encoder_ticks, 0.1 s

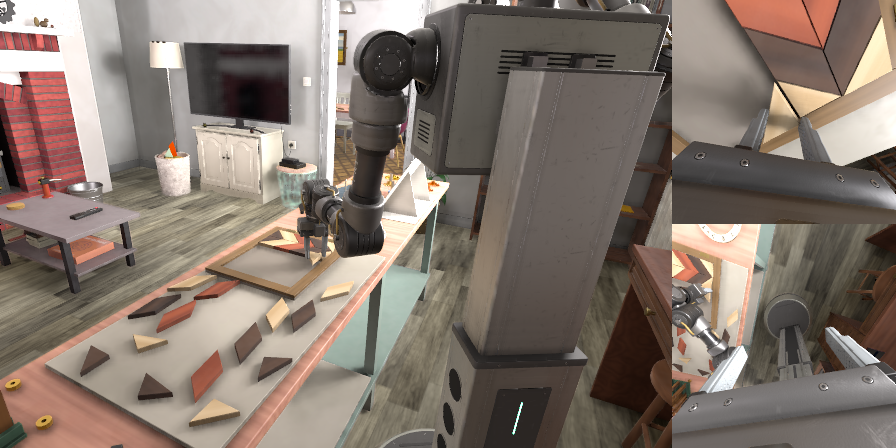R joints 128 6 -85 127 -71 35 -141, 315 -26 550, 0 0 -100, 0 -100 0, 110. L joints 5 2 15 92 0 -98 -2, 433 361 55, 0 0 -100, 24 -97 0, 43. Torso joints 902. Base. Camera -700 415 621, 92 -9 -38, -9 -100 4
3509,2115,1085,3493,1237,2448,444,110,2106,2065,2222,3098,2051,937,2026,43,902,0,0,2048

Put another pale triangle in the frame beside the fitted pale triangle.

3509,2115,1085,3493,1237,2448,444,110,2105,2065,2222,3087,2051,950,2026,38,902,0,0,2048
